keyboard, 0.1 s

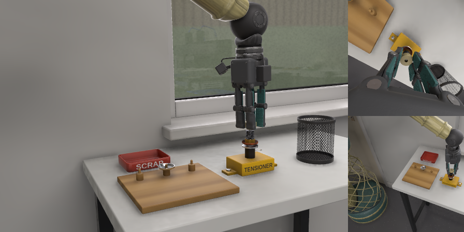R 179 165 824, 2 100 0, 73 -1 69, 27. Base. Camera 1222, -1 18 98, 100 4 0

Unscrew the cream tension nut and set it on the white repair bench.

> q12 x6
